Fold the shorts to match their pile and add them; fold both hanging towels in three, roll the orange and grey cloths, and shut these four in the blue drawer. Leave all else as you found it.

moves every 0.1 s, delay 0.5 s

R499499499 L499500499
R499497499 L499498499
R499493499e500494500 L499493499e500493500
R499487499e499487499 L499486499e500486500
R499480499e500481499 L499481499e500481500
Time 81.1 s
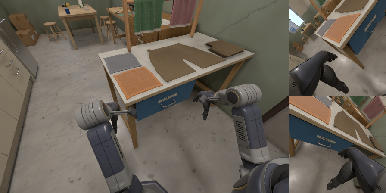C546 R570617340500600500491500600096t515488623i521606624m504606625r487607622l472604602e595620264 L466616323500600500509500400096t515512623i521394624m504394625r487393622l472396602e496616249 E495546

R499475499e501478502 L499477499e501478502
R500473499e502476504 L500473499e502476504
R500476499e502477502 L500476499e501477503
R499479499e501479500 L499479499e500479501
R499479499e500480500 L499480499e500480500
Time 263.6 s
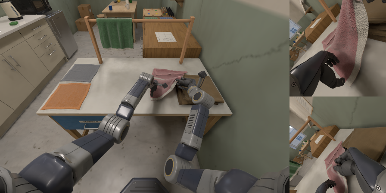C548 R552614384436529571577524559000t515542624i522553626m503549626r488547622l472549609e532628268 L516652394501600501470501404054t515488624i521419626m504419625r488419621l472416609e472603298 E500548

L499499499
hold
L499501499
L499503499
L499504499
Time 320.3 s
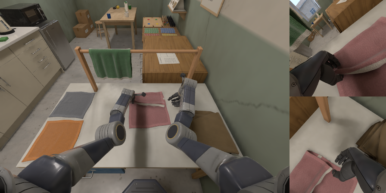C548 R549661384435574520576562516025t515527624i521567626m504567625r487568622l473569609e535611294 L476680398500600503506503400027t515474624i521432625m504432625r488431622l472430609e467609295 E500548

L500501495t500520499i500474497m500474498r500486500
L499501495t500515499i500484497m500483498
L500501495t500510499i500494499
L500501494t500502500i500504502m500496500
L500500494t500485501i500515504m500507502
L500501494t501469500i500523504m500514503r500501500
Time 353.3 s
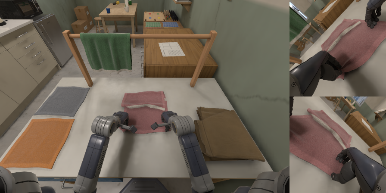C548 R529651329500600500490500599045t514517624i521577625m504577625r488577621l472579609e553636237 L472649326500600500479500402000t514461624i521445626m502448625r487453622l472451610e446636237 E500548

hold
R500504499
Ri500499500
hold
Rt502500501m501501501
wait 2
Rt501506500i500495500m500495500r500495500l500496500
hold
Rr500495500l500496500
Rt501506499i500495500m500495500r500495500l500496500
Rt501506499m500495500r500495500l500496500
R501504499t501506500i500495500r500495500l500495500
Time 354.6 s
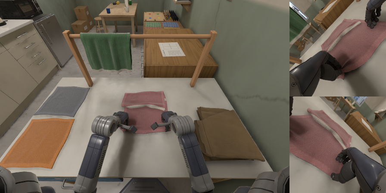C548 R529651329500600500490500600044t515517625i521576625m505576625r488576621l472578609e553636237 L472649327500600500479500402000t514461624i521445626m502448625r487453622l472451610e446636237 E500548

Ri500495500m500495500r500495500l500495500
Rt500504500i500495500m500495500r500495500l500495500
Rt500506500i500495500r500495500l500495500
Rt500507500i500495500m500495500r500495500l500494500
Ri500495500m500496500r500495500l500494500
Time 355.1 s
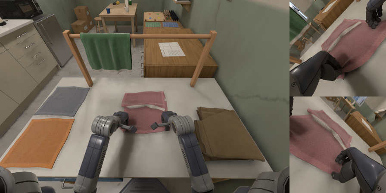C548 R529651329500600500490500599032t515522624i521569625m504568625r488568621l472571609e553636237 L472649327500600500479500402000t514461624i521445626m502448625r487453622l472451610e446636237 E500548

Rt500507499i500494499m500496500r500495500l500494500
Rt500508499i500494500m500495500r500495500l500494500
Ri500494500r500495500l500494500
Rt501506500i500495500m500496500r500495500l501494500
Rt501505500i500493499m500495500r500495500l501494500
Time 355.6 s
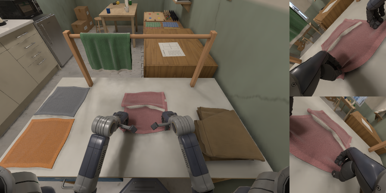C548 R529651329500600500490500599021t515526625i521562626m504561625r488560622l472562609e553636237 L472649327500600500479500402000t514461624i521445626m502448625r487453622l472451610e446636237 E500548

Rt501506500i500493499r500495500l500494500
Rt500502499i500493499m500495500r500495500
Rt500502499i500498499m500494499r500495500
Rm500496499r500497500
Rt502520494i499490496m500495497r500499500
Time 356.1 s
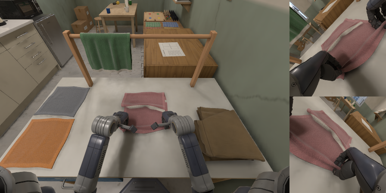C548 R529651329500600500490499599010t515531625i521557626m504557625r488553622l472554610e553636237 L472649327500600500479500402000t514461624i521445626m502448625r487453622l472451610e446636237 E500548

Rt504536485i498481492m500492495
Rt506546475i498475487m501488493
Rt505542476i497476488
hold
R500505499l501499500
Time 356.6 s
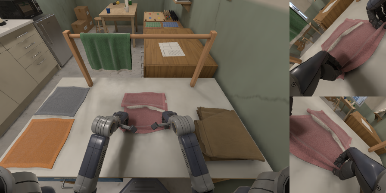C548 R529651329500600501490499599007t515532624i521554625m504554626r487547622l472550610e553636237 L472649327500600500479500402000t514461624i521445626m502448625r487453622l472451610e446636237 E500548

Rt505541476i497475487
Rt505542476
Rm499488494
R500504499
Ri497474487
hold
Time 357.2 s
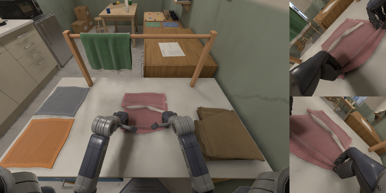C548 R529651329500600501490499600001t516537624i522553626m506553625r487547622l473549610e553636237 L472649327500600500479500402000t514461624i521445626m502448625r487453622l472451610e446636237 E500548

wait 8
R501498499 L500495500
R501492500 L499490501500499500500
R500486501 L499487502
R500482502 L499486503500499500500
R500481504 L499486505500498500500
R501482506 L499485507500498500500
R501482508 L499485509500498500500
R500482509 L499484511
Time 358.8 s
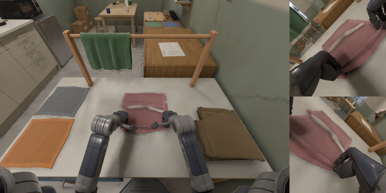C548 R529649329500600500490500599001t516537624i521553626m506552625r487547622l473549610e552636239 L472646327500600500480500402000t514461624i521445626m502448625r487453622l472451610e448636239 E500548

R500482512501499500500 L499483514501499500500
R500483516 L499482517502498500500
R500485519502500500500 L499484519502498500500
R500486520 L499486521502499500500
R501489521502500500500 L499489521502499500500
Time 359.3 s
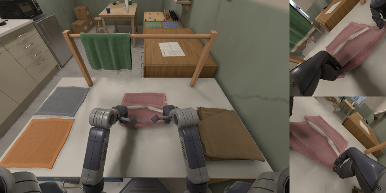C548 R529638333500600500490500599001t516537624i521553626m506552625r487547622l473549610e545635248 L471637332500600500483500401000t514461624i521445626m502448625r487453622l472451610e456635248 E500548

R501492522502500500500 L499492522502499500500
R500494523502500500500 L499494523502499500500
R499494524502500500500 L498495524502499500500
R499496524502500500500 L498496523502499500500
R500498523502500500500 L499497522502499500500
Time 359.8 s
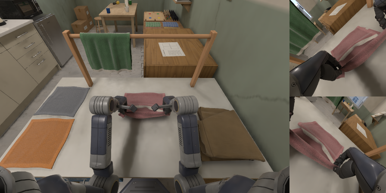C548 R529631343500600502489498599001t516537624i521553626m506552625r487547622l473549610e539632260 L471630341500600503485503401000t514461624i521445626m502448625r487453622l472451610e464632260 E500548

R501499521 L499499521502499500500
R500501520502501500500 L499501521
R500503519 L499503520501499500500
R500505518501500500500 L499505518e505494508
R500506517t505542476 L499506516502499500500
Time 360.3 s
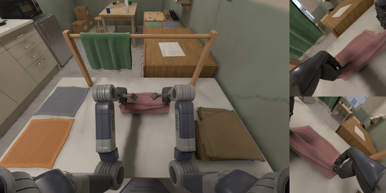C548 R529629356500600505489495599001t516537624i521553626m506553625r487547622l473549610e536628270 L470627355501600506487506401000t514461624i521445626m502448625r487453622l472451610e468627269 E500548

R500507515501500500500 L500507515
R501507513 L499507513
R501506511501500500500i497473486 L499506511
R500503506 L500503506
R500501501m498487493
